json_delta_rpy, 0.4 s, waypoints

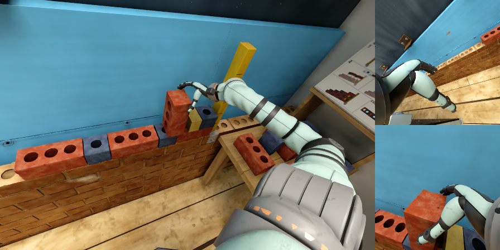R 476 -489 824, 37 50 -78, 87 -48 11, 81, tips 12 -20 98, 18 99 98, 4 100 99. L 318 457 1120, 0 0 -100, -100 0 0, 81, tips 13 10 103, 18 -89 104, 3 -90 105. Base. Head -49 38. Camera 188 -65 1242, 33 -59 -73, -73 -66 20

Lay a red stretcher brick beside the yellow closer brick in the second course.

{"right": {"position": {"x": 3.0, "y": 7.3, "z": -9.5}, "rotation": {"roll": 0.6, "pitch": -0.5, "yaw": 0.3}, "thumb": {"thumb_x": 0.0, "thumb_y": -0.1, "thumb_z": -0.1}}, "left": {"position": {"x": -0.3, "y": 0.4, "z": -0.1}, "rotation": {"roll": -0.2, "pitch": 0.2, "yaw": 0.1}}, "base": {"forward": 0.4, "left": -0.5, "turn_left": 0.0}}
